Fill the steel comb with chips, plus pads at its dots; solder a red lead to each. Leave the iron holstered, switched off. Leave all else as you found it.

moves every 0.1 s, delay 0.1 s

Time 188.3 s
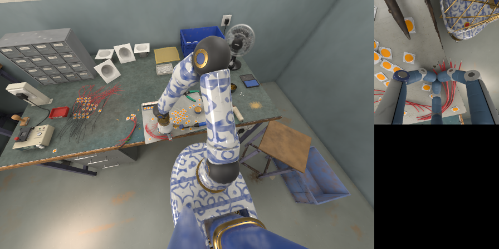C561 R470680332500600500440500420005t500491632i509506632m491506632e515550324

Rt500505500i496497500m504497500
Rt500505500i495497500m505497500
Rt500506499m505496499
Ri494496499m506496499
Rt500506498i493496498m507495498
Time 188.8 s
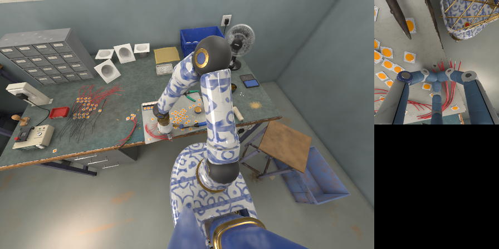C561 R470680332500600500440500420000t500494635i507505635m493505635e515550324

Rt500504497i496497496m505496496
Rt500507495i493495494m508495494
Rm508495493
R500502500
R500498500
R499493501
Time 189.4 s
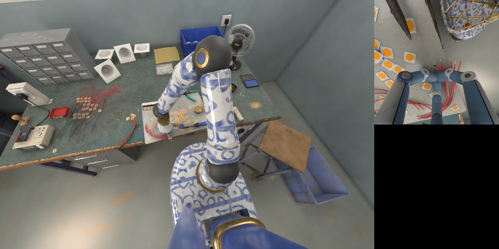C561 R470680332500600500440500420000t500494635i506504634m493505635e515550324

R498488504
R498488505
hold
hold
hold
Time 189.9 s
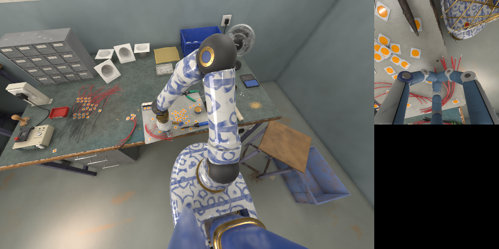C561 R469675333500600500440500420000t500494635i506504635m493505635e518548323

R510498503
R521495506
R533492509
R541490511
R545487512
